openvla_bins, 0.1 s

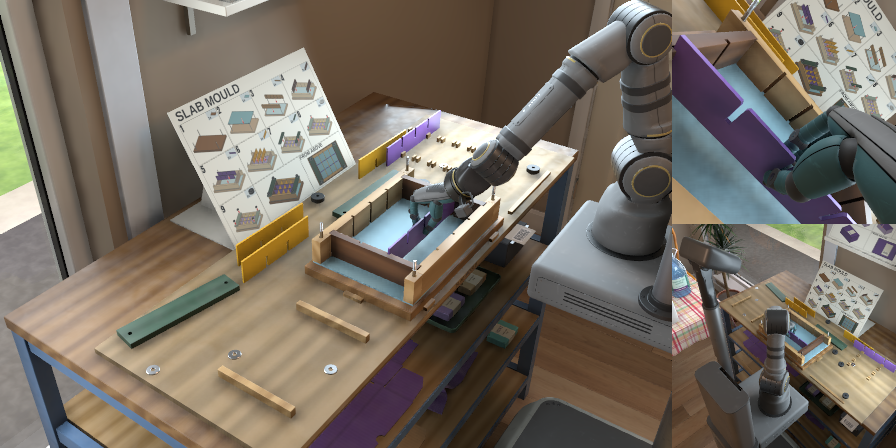R 166 8 1425, -6 79 61, -82 -39 41, 0, tips 13 32 104, 18 45 106, 4 45 105. Base. Camera 879, -1 -83 -56

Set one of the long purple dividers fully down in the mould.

128 130 129 128 128 128 0 128 128 128 128 128 128 128 128 128 128 128 128
